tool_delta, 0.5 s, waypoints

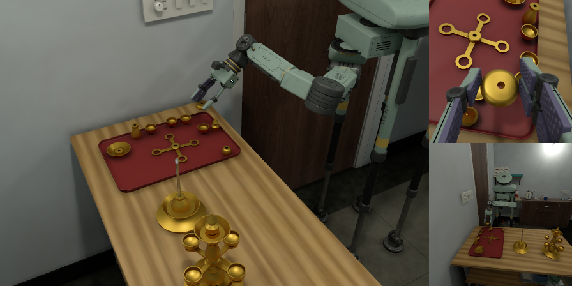R -56 795 1296, -67 65 -35, -58 -17 79, 45. Base. Camera 915, -1 60 80, 100 2 0

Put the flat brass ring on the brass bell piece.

R661392503505502495488 B500500500
